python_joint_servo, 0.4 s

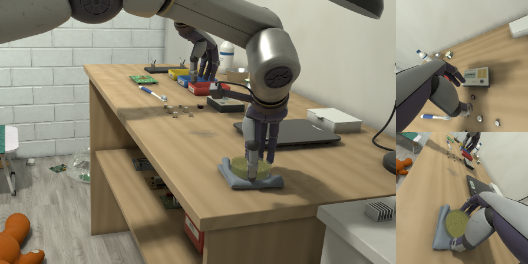R joints -1 64 46 16 54 -73, 681 -166 29, 0 0 -100, 45 89 0, 72, tips 16 8 137, 27 97 138, 5 96 138, -15 92 134. L joints 6 59 40 136 -51 -136, 738 321 95, -1 -1 -100, -81 -59 2, 55, tips 17 -16 137, 26 -87 138, 5 -87 138, -15 -88 134. Camera 291 -954 368, 31 90 -31, 95 -31 6
right.servo_j([-0.012, 1.125, 0.802, 0.281, 0.947, -1.279])
right.gripper.move(0.072)
right.move_thumb(0.016, 0.008, 0.137)
right.move_index(0.027, 0.097, 0.138)
right.move_middle(0.005, 0.096, 0.138)
right.move_ring(-0.015, 0.092, 0.134)
left.servo_j([0.106, 1.034, 0.691, 2.365, -0.890, -2.375])
left.gripper.move(0.055)
left.move_thumb(0.017, -0.016, 0.137)
left.move_index(0.026, -0.087, 0.138)
left.move_middle(0.005, -0.087, 0.138)
left.move_ring(-0.015, -0.088, 0.134)

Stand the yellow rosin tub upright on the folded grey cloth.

right.servo_j([-0.007, 1.136, 0.806, 0.286, 0.934, -1.290])
right.gripper.move(0.057)
right.move_thumb(0.017, 0.019, 0.136)
right.move_index(0.026, 0.091, 0.138)
right.move_middle(0.005, 0.092, 0.138)
right.move_ring(-0.015, 0.091, 0.134)
left.move_ring(-0.015, -0.087, 0.134)
